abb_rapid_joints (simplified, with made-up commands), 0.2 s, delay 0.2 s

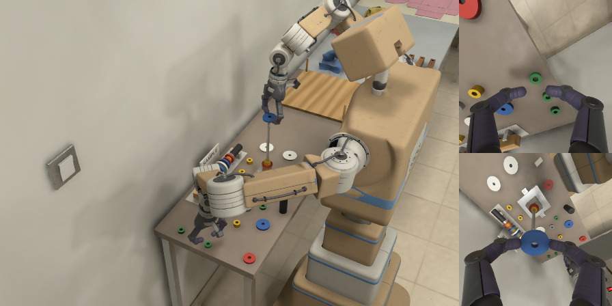R joints 129 -1 -101 93 -69 31 48, 359 -8 293, 8 11 -99, -77 63 1, 41, tips 0 -30 130, 0 28 131. L joints 97 52 -121 102 -55 -5 19, 394 357 34, 12 -7 -99, 49 87 0, 28, tips 0 23 130, 0 -22 130. Torso joints 477. Base. Camera -219 1226 1275, 40 -66 -64, -87 -50 -2
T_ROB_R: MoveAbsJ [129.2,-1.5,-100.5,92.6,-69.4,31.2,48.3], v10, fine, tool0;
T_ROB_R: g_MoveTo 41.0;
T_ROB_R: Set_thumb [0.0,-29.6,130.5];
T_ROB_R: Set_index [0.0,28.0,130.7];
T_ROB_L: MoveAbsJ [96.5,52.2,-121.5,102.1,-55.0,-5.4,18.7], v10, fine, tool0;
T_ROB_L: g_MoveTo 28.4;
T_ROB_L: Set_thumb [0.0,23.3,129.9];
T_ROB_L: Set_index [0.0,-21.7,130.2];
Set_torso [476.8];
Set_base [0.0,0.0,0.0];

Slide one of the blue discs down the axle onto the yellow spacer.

T_ROB_R: MoveAbsJ [128.6,-1.4,-101.4,91.9,-69.1,30.5,47.4], v20, fine, tool0;
T_ROB_R: g_MoveTo 26.4;
T_ROB_R: Set_thumb [0.0,-25.3,129.2];
T_ROB_R: Set_index [0.0,22.3,128.8];
T_ROB_L: g_MoveTo 28.3;
T_ROB_L: Set_index [0.0,-21.9,130.3];
Set_base [0.1,-0.1,0.0];
